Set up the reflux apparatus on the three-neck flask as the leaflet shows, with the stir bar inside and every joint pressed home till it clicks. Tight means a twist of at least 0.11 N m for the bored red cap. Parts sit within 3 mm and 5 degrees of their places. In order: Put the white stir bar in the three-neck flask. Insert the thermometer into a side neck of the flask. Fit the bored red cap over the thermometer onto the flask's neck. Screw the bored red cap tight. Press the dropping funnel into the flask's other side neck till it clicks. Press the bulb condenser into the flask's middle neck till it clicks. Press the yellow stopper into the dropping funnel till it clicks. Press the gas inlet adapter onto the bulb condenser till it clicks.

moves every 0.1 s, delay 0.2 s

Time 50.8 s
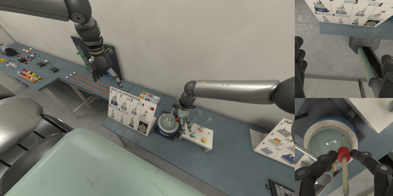C551 R557660331500600498536498407020t500481645i523603629m500518647r477603629e596545285 L451588348500600499590500457126t500576645i523426647m500426647r477426647e401493295

R501500498500551499500t500526486i500493506m500460476r500493506e505513498
R501499499500553498500i500492506m500462477r500492506
R500499499500553498500t500526486i500493505m500461476r500493505
R500498499500554498500t500525487i500494505r500494505
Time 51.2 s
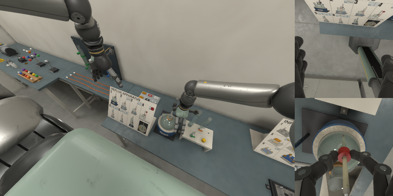C551 R557660331500600498476498403016t500483644i523598633m500516646r477598633e598549284 L451588348500600499590500457126t500576645i523426647m500426647r477426647e401493295

R501498499500554499500i500493504r500493504
R501498499500551499500i500493504r500493504
R501498500500534499500i500493504r500493504
Ri500493504r500493504
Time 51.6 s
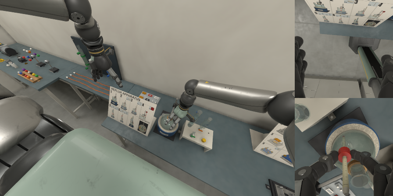C551 R557660331500600498419499442015t500484644i523592638m500517646r477592638e601556283 L451588348500600499590500457126t500576645i523426647m500426647r477426647e401493295

Ri500493504r500493504
R501498500
R501499499500500500500
Ri500497501r500497501
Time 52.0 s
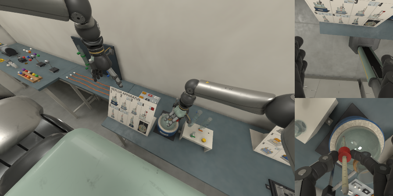C550 R557660331500600497405499468015t500484644i523582643m500517646r477582643e602559282 L451588348500600499590500457126t500576645i523426647m500426647r477426647e401493295

hold
hold
R501498499501507499500t500523489m500464479e497496503
R501498500501513499500t500511496m500482493e496491503
R501498500501509499500t500499500m500499500
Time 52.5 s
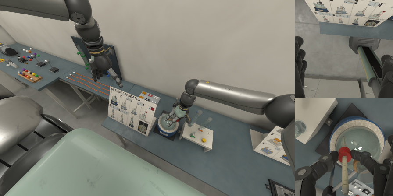C551 R557660331500600497405499469015t500484644i523578645m500517646r477578645e602559282 L451588348500600499590500457126t500576645i523426647m500426647r477426647e401493295

R501498500500499500500m500501500
R501498500500475501500
R500499500501453501500t500500499m500500499
R500499499501445501500t500498499m500500499
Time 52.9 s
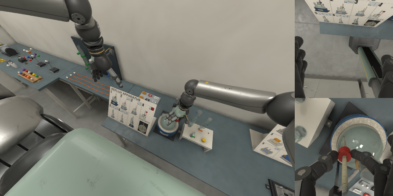C550 R557660331500600498402500480019t500482644i523578645m500519647r477578645e601557283 L451588348500600499590500457126t500576645i523426647m500426647r477426647e401493296

R500499498501443501500t500497499m500501499
R500499498500442502500t500497500
R500499498500442502500
R500499499501442502500i500506497r500506497
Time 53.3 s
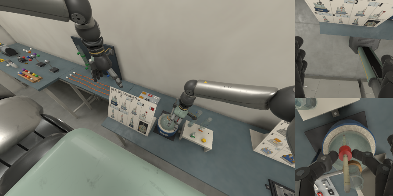C551 R557660331500600498444499417022t500481644i523578645m500521646r477578645e599551284 L451589348500600499590500457126t500576645i523426647m500426647r477426647e401493295

R500500499501445502500t500499501i500512494r500512494
R500499498500464501500t500498501i500516491r500516491
R501499498500486500500
Ri500508494r500508494
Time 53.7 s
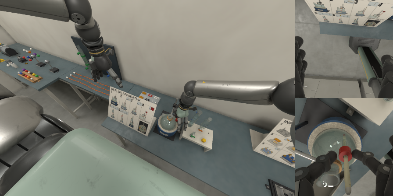C551 R557660332499600498527498404025t500479644i523583643m500521646r477583643e596545285 L451588348500600499590500457126t500576645i523426647m500426647r477426647e401493295

Ri500504497r500504497
R500499498500500501500
Ri500503498r500503498
R500499498500501500500t500502500i500507494m500498500r500507494
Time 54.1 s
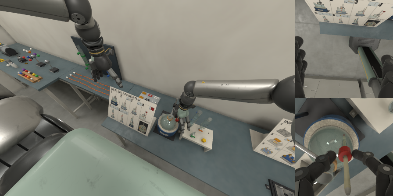C551 R557660332500600498539498408026t500478645i523595635m500521646r477595635e595544285 L451588348500600499590500457126t500576645i523426647m500426647r477426647e401493295

R501499499500502500500t500504500i500506495m500496500r500506495
R501500499500502500500
Rt500504500m500501500
R500499499500510499500t500504500m500502500
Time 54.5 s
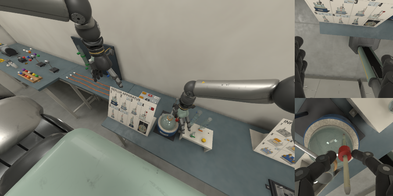C551 R557660332499600498538498407024t500479645i523600631m500520646r477600631e596544285 L451588348500600499590500457126t500576645i523426647m500426647r477426647e401493295

R500499499500531499500t500505498i500499501m500491497r500499501
R500500498500547499500t500514494i500495504m500475490r500495504
R502500498500553499500t500523488i500494505m500462480r500494505e507514497
R501499499500553498500t500524488i500494505m500462479r500494505
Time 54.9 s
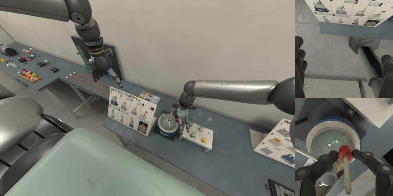C551 R556660332499600498516498401020t500483645i523602629m500520646r477602629e597547285 L451588348500600499590500457126t500576645i523426647m500426647r477426647e401493295

R501499499500553498500t500524488i500494505r500494505
R500499499500553499500i500494505r500494505
R500499499500553499500i500493505r500493505
R500499499500542499500i500493504r500493504
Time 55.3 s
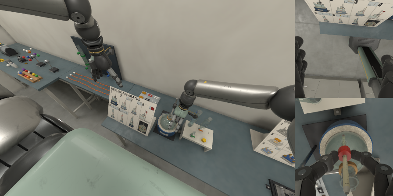C551 R557660332500600498440499420016t500484644i523596635m500517645r477596635e600553284 L451588348500600499590500457126t500576645i523426647m500426647r477426647e401493295

R500499499500523499500
Ri500495503r500495503
R500499499500500500500i500493504r500493504
hold
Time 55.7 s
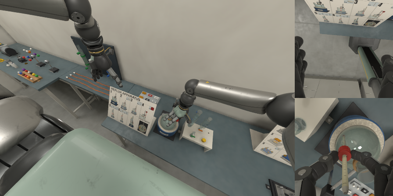C551 R557660331500600498405499468015t500484644i523587640m500517645r477587640e601558282 L451588348500600499590500457126t500576645i523426647m500426647r477426647e401493295

R500499499500503500500t500514494i500498501m500478491r500498501
R500499499500510500500t500501500i500504498m500498500r500504498
R500499499500512500500t500499500i500505497m500501500r500505497
R500499499500507500500
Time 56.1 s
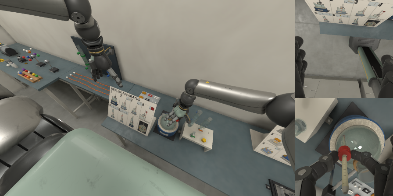C551 R557660331500600498405499470016t500484644i523582644m500517645r477582644e601558282 L451588348500600499590500457126t500576645i523426647m500426647r477426647e401493295

R500500499500491500500t500500499e497496501
R500500499501465501500t500500499m500500499
R499499498501448501500t500499500m500501500
R500499497500442501500t500499500e492484505
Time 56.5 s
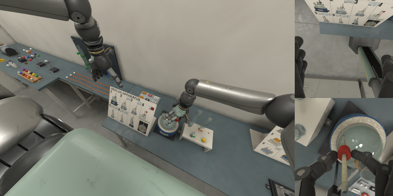C551 R557660332500600498402499479020t500481644i523586641m500519646r477586641e601558283 L451588348500600499590500457126t500576645i523426647m500426647r477426647e401493295

R500499498500442501500
R500499498501442501500
R501499498501441501500m500499500e491483504
R501499498500442501500t500499500i500502499r500502499
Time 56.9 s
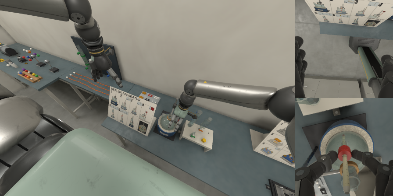C551 R556660332500600498454498411022t500480644i523587641m500520646r477587641e599552284 L451588348500600499590500457126t500576645i523426647m500426647r477426647e401493295

R500499498500453501500
R500499498500476501500
hold
R501499499
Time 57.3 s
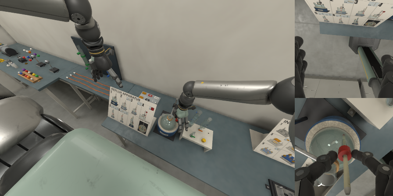C551 R556661331501600498534498406022t500480644i523588640m500520646r477588640e595545285 L451589348500600499590500457126t500576645i523426647m500426647r477426647e401493295

hold
Rt500501501i500514489m500498501r500514489
R500499498500502500500t500503501m500501501
hold
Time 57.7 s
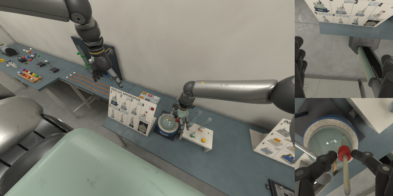C551 R556661331500600498539498408023t500480644i523589640m500520646r477589640e595545285 L451589348500600499590500457126t500576645i523426647m500426647r477426647e401493295

Rt500504500
R501500499500511500500t500508497i500500501m500485495r500500501
R501500499500532499500t500517492i500496503m500470486r500496503e504507499
R501499498500547499500t500525487i500494505m500460477r500494505
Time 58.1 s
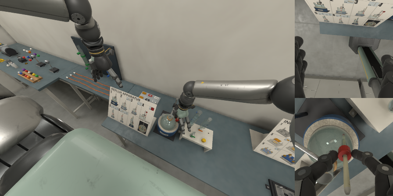C551 R556661331500600498535498407021t500482645i523602629m500520647r477602629e595545285 L451589348500600499590500457126t500576645i523426647m500426647r477426647e401493295

R501499498500553499500i500494505r500494505
R501499499500553498500t500525487i500494505m500462478r500494505
R500499498500554498500i500493505r500493505
R500499498500554499500i500493505r500493505
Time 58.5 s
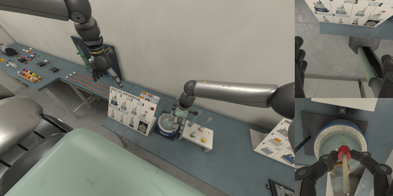C551 R556660331500600498477498403015t500483644i523597633m500517646r477597633e598549284 L451588348500600499590500457126t500576645i523426647m500426647r477426647e401493295

R500499498500553499500i500493504r500493504e503513498
R500499498500542499500i500493504r500493504
R500499498500523499500i500493504r500493504
Ri500493504r500493504
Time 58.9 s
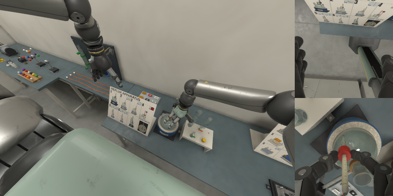C551 R556660331500600498409499458015t500483644i523589640m500517646r477589640e600556283 L451588348500600499590500457126t500576645i523426647m500426647r477426647e401493295

Ri500493504r500493504
hold
R499498498500503500500t500515494i500499501m500477490r500499501
R499498498500510500500t500501500i500503498m500498500r500503498
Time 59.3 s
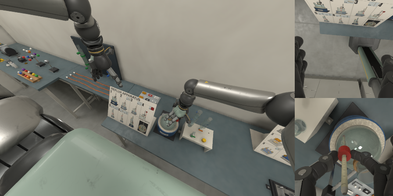C551 R557660331501600498405500469015t500483644i523581644m500517646r477581644e601557283 L451588348500600499590500457126t500576645i523426647m500426647r477426647e401493295

R500499498500512500500t500499500m500501500
R500499498
R500499498501490500500t500500499m500500499
R500499499501466501500t500500499m500501499
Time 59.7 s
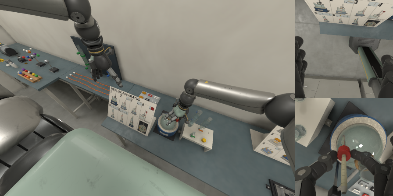C551 R556660331500600498402500481019t500481645i523582643m500518646r477582643e601558282 L451588348500600499590500457126t500576645i523426647m500426647r477426647e401493295

R500499499500448501500t500499499m500503500e493486505
R500499499500442501500t500499499
R500499498500441502500
R500499498500442502500t500498500i500503499m500501500r500503499e492482504
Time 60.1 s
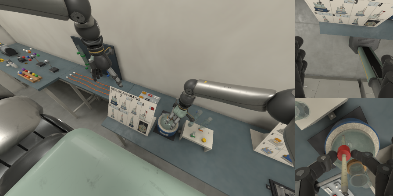C551 R556660331501600498427499431022t500480644i523583642m500520646r477583642e600555283 L451588348500600499590500457126t500576645i523426647m500426647r477426647e401493295

R501499499500442502500i500507496r500507496
R501499499500443501500t500498501i500511493r500511493
R500499498500453501500i500513491r500513491
R501499498500475501500i500511492m500500501r500511492
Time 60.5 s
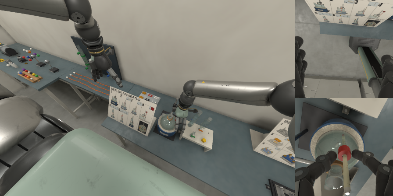C551 R556660331500600497507497400025t500479644i523587641m500521646r477587641e597548285 L451588348500600499590500457126t500576645i523426647m500426647r477426647e401493295

Ri500509494r500509494
Rt500499500i500506496r500506496
hold
hold
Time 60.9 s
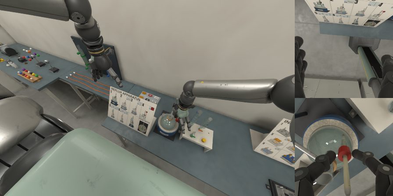C551 R557660331501600497539497408027t500477645i523599632m500521647r477599632e595544285 L451588348500600499590500457126t500576645i523426647m500426647r477426647e401493295

R500499499500501500500t500501500m500498499
R500499499500502500500t500504500i500501499m500494499r500501499
Rm500494500
R500499498501504500500t500504500
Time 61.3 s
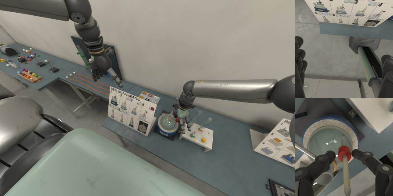C551 R557660331500600497538497408026t500477645i523601631m500521647r477601631e595544286 L451588348500600499590500457126t500576645i523426647m500426647r477426647e401493295

R500499499501523499500t500504500m500501500
R500500499500543499500t500504500
R501500499500551498500t500508497i500501499m500483494r500501499e505514499
R501499499500553498500t500518492i500498502m500468485r500498502
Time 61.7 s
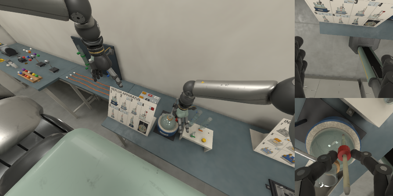C550 R556660332501600498514498401021t500481645i523601631m500519647r477601631e596546285 L451588348500600499590500457126t500576645i523426647m500426647r477426647e401493295

R501499498500554498500t500525487i500495504m500458476r500494504
R502499498500553498500t500525487i500493506m500461477r500493506
R502499498500553498500t500526487i500492506r500493506
R502499498500549498500i500494505r500496503e501512499
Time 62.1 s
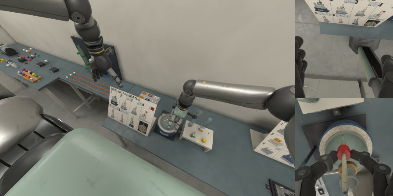C551 R556660331501600497438498422015t500483644i523597634m500515646r477596635e599553284 L451588348500600499590500457126t500576645i523426647m500426647r477426647e401493295

R501499497500531499500i500494504r500496502
Rr500498501
R501499497500501500500
Ri500502499r500495503
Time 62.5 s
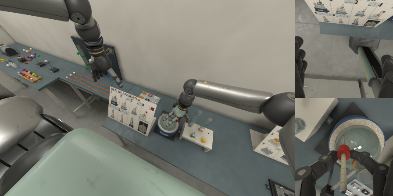C551 R556661331501600497405500468015t500483644i523589640m500515646r477589640e600558283 L451588348500600499590500457126t500576645i523426647m500426647r477426647e401493295

R501499497500501500500t500520491i500503498m500470485r500496502
R501499497500507500500t500507497i500502499m500489496r500499501
R501499497500512499500t500499500i500500499m500500501r500503498
R501499497500508499500i500501500m500501500
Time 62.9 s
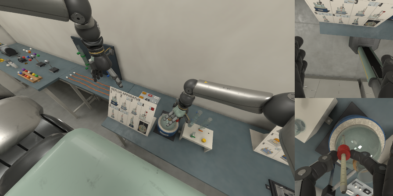C551 R556661332501600497404500471015t500483644i523586642m500516646r477585642e600558283 L451588348500600499590500457126t500576645i523426647m500426647r477426647e401493295

R500499497500499500500t500499500
R500499497500476501500i500498502m500500499
R500499498500453502500t500497500i500499501m500503499r500502499
R501499498500443502500i500500501m500503499e494483506
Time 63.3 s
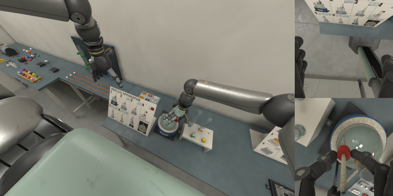C551 R556661331501600497403500474020t500480645i523586641m500518647r477589640e601559283 L451588348500600499590500457126t500576645i523426647m500426647r477426647e401493295

R501499498500442502500t500496500i500503498
R500499498500441502500t500498500i500505497r500502498
R500499498500441502500i500510493r500507495
R501499498500442502500i500508494m500501501r500509493e490482504
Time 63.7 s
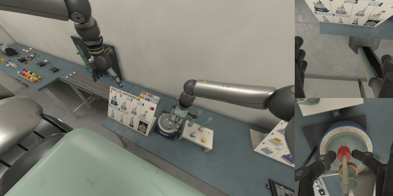C551 R557660331501600497456498410026t500477645i523586642m500521646r477591639e599552284 L451588348500600499590500457126t500576645i523426647m500426647r477426647e401493295

R501499499500446502500i500512491r500509493
R501499499500467501500r500505495
R500499498i500507494
Ri500504496r500504496
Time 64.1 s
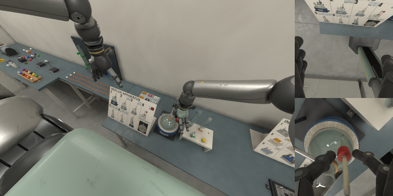C551 R557661331501600497535497406028t500477645i523594637m500522647r477598633e595545286 L451588348500600499590500457126t500576645i523426647m500426647r477426647e401493295

R500499498501500501500i500504496r500504496
Rr500504496
R501499498500500500500
Rt500501500m500498500r500505496
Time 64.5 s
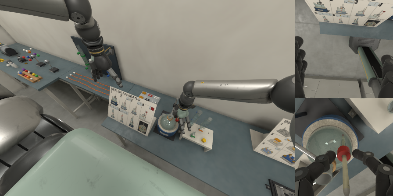C551 R557660331501600497539497408028t500477645i523600631m500522647r477598633e595544285 L451588348500600499590500457126t500576645i523426647m500426647r477426647e401493295

R500499499500501500500t500505500i500501499m500494500
R500500499500502500500
R501500498500502500500m500494500
R501499498500505500500t500505500m500499499
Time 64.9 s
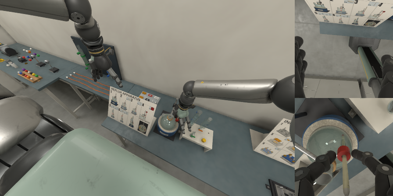C551 R557660331501600497538497408023t500479645i523602629m500519647r477600631e595544285 L451588348500600499590500457126t500576645i523426647m500426647r477426647e401493295

R501499499500523499500t500505498i500499501m500491496r500501499
R501500499500543498500t500515494i500497503m500476489r500498502
R501500498500551498500t500524488i500495504m500463479r500495504
R501499498501553499500t500526487i500494505m500461477r500492506e506514498 Le501500502
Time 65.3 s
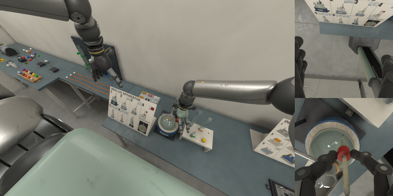C551 R557660331501600497514497401019t500481645i523602629m500517646r477601630e596546285 L451588348500600499590500457126t500576645i523426647m500426647r477426647e401493295

R501499499501554498500t500526487i500494505r500492506
R501499499500554498500i500494505r500494505
R501499499500554499500i500493505r500493504
R501499499500550499500i500493504r500493504
